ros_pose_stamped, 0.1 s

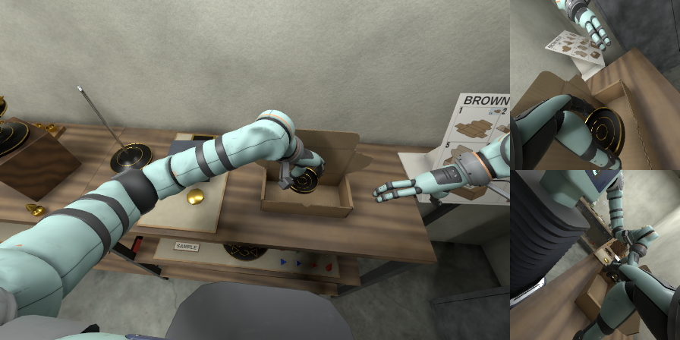R 363 -297 141, -2 14 -99, -8 99 14, 81, tips 13 -31 89, 18 110 90, 3 111 91. L 423 -80 115, 0 1 -100, -46 89 1, 73, tips 12 5 104, 18 -81 105, 3 -81 105. Base. Head 6 50. Camera 102 6 577, 59 7 -81, 10 -99 -1
right_pose: {position: {x: 0.3626, y: -0.2972, z: 0.1407}, orientation: {x: 0.041, y: -0.997, z: -0.071, w: 0.006}}
right_gripper: {position: 0.0806}
right_thumb: {thumb_x: 0.0128, thumb_y: -0.0313, thumb_z: 0.0891}
right_index: {index_x: 0.0177, index_y: 0.1098, index_z: 0.0900}
right_middle: {middle_x: 0.0030, middle_y: 0.1105, middle_z: 0.0910}
left_pose: {position: {x: 0.4233, y: -0.0804, z: 0.1151}, orientation: {x: 0.238, y: -0.971, z: -0.004, w: 0.001}}
left_gripper: {position: 0.0734}
left_thumb: {thumb_x: 0.0124, thumb_y: 0.0049, thumb_z: 0.1042}
left_index: {index_x: 0.0177, index_y: -0.0808, index_z: 0.1054}
left_middle: {middle_x: 0.0033, middle_y: -0.0813, middle_z: 0.1050}
base: {forward: 0.0000, left: 0.0000, turn_left: 0.000}
head: {pan: 0.105, tilt: 0.872}

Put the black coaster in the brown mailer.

right_pose: {position: {x: 0.3625, y: -0.2972, z: 0.1407}, orientation: {x: 0.041, y: -0.997, z: -0.072, w: 0.006}}
right_thumb: {thumb_x: 0.0127, thumb_y: -0.0313, thumb_z: 0.0890}
right_index: {index_x: 0.0179, index_y: 0.1095, index_z: 0.0898}
right_middle: {middle_x: 0.0031, middle_y: 0.1107, middle_z: 0.0909}
left_pose: {position: {x: 0.4326, y: -0.1275, z: 0.1126}, orientation: {x: 0.253, y: -0.967, z: -0.001, w: -0.003}}
left_gripper: {position: 0.0585}
left_thumb: {thumb_x: 0.0129, thumb_y: -0.0173, thumb_z: 0.1053}
left_index: {index_x: 0.0173, index_y: -0.0656, index_z: 0.1065}
left_middle: {middle_x: 0.0036, middle_y: -0.0736, middle_z: 0.1050}
base: {forward: -0.0001, left: 0.0000, turn_left: 0.000}
